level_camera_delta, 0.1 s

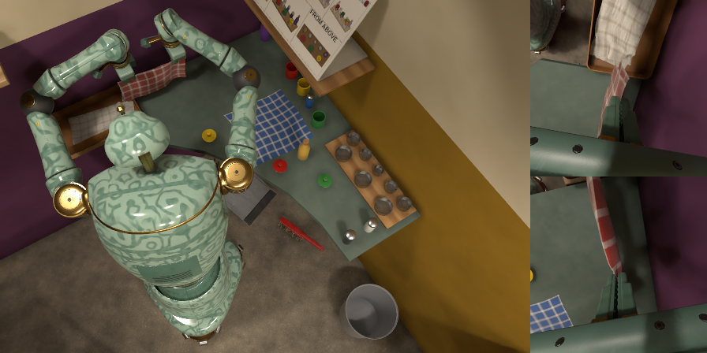R -278 1256 1006, -9 99 15, -50 -17 85, 2. L -434 1254 918, -8 99 15, -51 -17 85, 2. Base. Camera 1451, 3 91 41, 100 -3 0

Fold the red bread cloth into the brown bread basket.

R474500492506500503499 L474500492505500503499 B500500500
